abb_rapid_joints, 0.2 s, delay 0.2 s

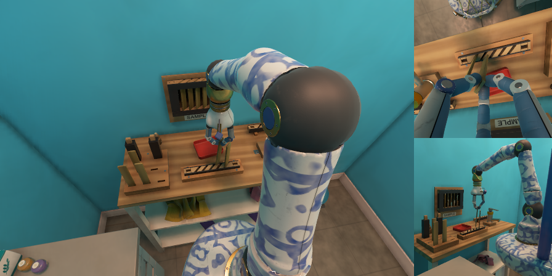R joints 3 11 7 107 -4 64 -40, 451 11 197, -4 -4 -100, 70 71 -6, 4, tips 0 -12 147, 7 6 144, -7 6 144. Torso joints 525. Base. Camera 18 137 708, 66 -12 -74, -18 -98 0
MoveAbsJ [3.2,11.0,6.9,107.3,-3.7,64.4,-40.0], vmax, fine, tool0;
g_MoveTo 4.3;
Set_thumb [0.0,-11.6,146.8];
Set_index [7.2,6.1,144.3];
Set_middle [-7.2,6.1,144.3];
Set_torso [524.9];
Set_base [0.0,0.0,0.0];

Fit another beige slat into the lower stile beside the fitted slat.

MoveAbsJ [2.6,11.8,7.0,106.8,-4.8,65.0,-38.7], vmax, fine, tool0;
g_MoveTo 0.0;
Set_thumb [0.0,-2.8,142.4];
Set_index [4.1,1.9,141.9];
Set_middle [-4.1,1.9,141.9];
Set_base [-0.1,-0.1,0.0];
